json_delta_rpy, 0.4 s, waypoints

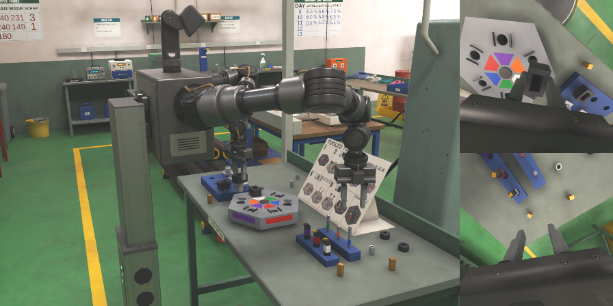R 470 -451 232, 0 0 -100, 92 -38 0, 44. L 334 115 167, 0 0 -100, -36 93 0, 35. Base. Camera -315 -1487 751, 34 90 -27, 93 -36 -2

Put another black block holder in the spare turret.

{"right": {"position": {"x": -0.2, "y": 0.2, "z": 0.8}, "rotation": {"roll": 0.0, "pitch": -0.1, "yaw": 0.0}}, "left": {"position": {"x": -1.6, "y": -102.3, "z": -8.7}, "rotation": {"roll": 0.0, "pitch": 0.1, "yaw": 7.9}, "grip": 0.23}}
